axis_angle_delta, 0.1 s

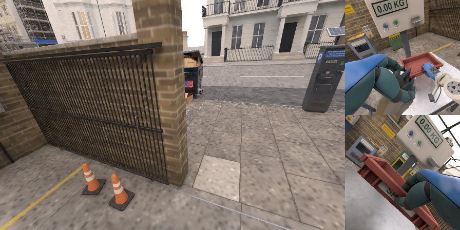R 647 38 156, 56 -3 -83, 83 -5 56, 4, tips 17 37 124, 20 56 125, 5 55 125. L 501 191 373, 0 -44 -90, -100 -1 0, 51, tips 16 -13 124, 21 -78 125, 4 -82 125. Base. Camera -653 -717 1051, 41 -81 -43, -91 -42 -8

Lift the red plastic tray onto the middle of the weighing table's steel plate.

right position: 0.0 0.1 0.1; rotation: -0.60 -0.80 -0.09 0.2; gripper: 0.0; thumb: 0.3 2.2 -0.9; index: 0.0 -1.2 -0.4; middle: 0.0 -0.9 -0.4
left position: 0.0 0.1 0.0; rotation: -0.98 -0.15 -0.16 0.1; gripper: 3.7; thumb: 0.1 -1.6 -0.2; index: 0.0 1.0 -0.1; middle: 0.0 0.6 -0.1
base: 0.0 -2.2 0.0
